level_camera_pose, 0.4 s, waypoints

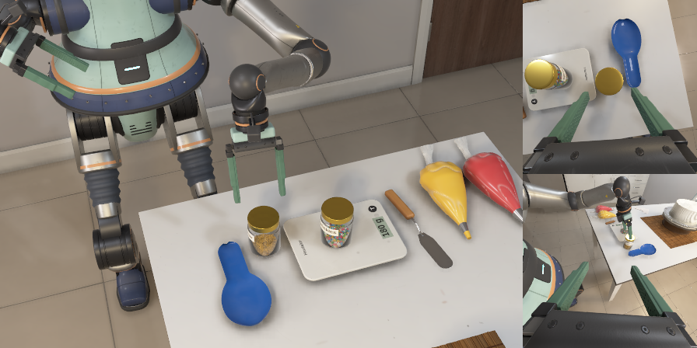R -401 870 1188, 83 55 -11, -12 -2 -99, 80. L -42 1052 1037, 7 92 -38, -98 0 -19, 80. Camera 1182, -3 69 72, 100 4 0
R400718547583555489488498401080 L489763509507592462402500481080

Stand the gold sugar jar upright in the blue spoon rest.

L492785500
